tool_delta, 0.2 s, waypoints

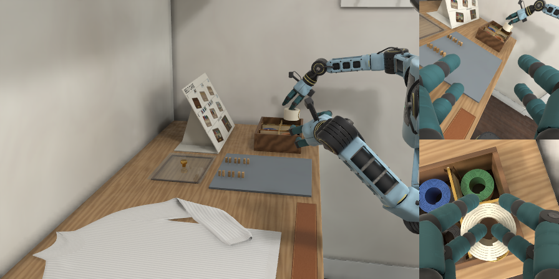R 357 480 2024, -52 81 26, 46 1 89, 19, tips 19 -18 131, 19 18 131, -19 10 129, -19 -10 129. L 269 350 1202, -8 20 98, 90 -41 15, 59, tips 19 38 131, 19 -38 131, -19 -38 131, -19 38 131. Base. Camera 629, 0 30 95, 100 0 0

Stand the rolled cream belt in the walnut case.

R501502501499500500499i500500500m500552501r500448501 L500500500500500500501t500500500i500500500m500500500r500501500 B500500500
